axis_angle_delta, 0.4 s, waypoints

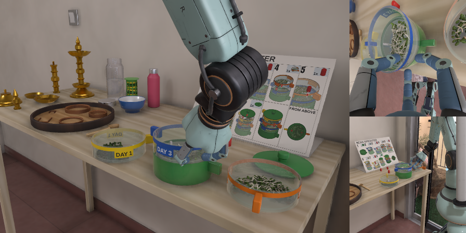R 370 -263 87, 55 37 -75, -60 -45 -66, 35, tips 0 -26 146, 22 13 146, -22 13 146. Base. Camera -176 -416 341, 90 33 -30, 35 -94 2

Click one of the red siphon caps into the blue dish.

position: 0.9 0.3 4.0; rotation: 0.97 -0.12 -0.21 0.4; gripper: 2.8; thumb: 0.0 0.4 0.0; index: -0.3 -0.2 0.0; middle: 0.3 -0.2 -0.1
base: 0.0 0.0 0.0
